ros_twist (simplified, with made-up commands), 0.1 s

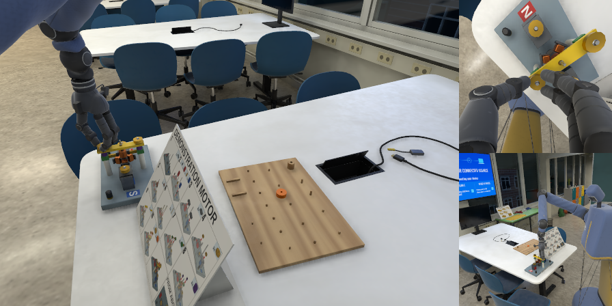R 614 52 148, 0 1 -100, 15 -99 0, 16, tips 0 -20 175, 15 17 177, -15 20 178. Base. Camera 123 -710 650, 71 43 -56, 51 -86 -1

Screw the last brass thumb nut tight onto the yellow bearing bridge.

twist: {linear: {x: 0.005, y: 0.000, z: 0.009}, angular: {x: 0.02, y: 0.01, z: -1.70}}
gripper: {position: 0.001}
thumb: {thumb_x: 0.000, thumb_y: 0.000, thumb_z: 0.000}
index: {index_x: 0.000, index_y: 0.000, index_z: 0.000}
middle: {middle_x: 0.000, middle_y: 0.000, middle_z: 0.000}
cmd_vel: {linear: {x: 0.000, y: 0.000}, angular: {z: 0.00}}
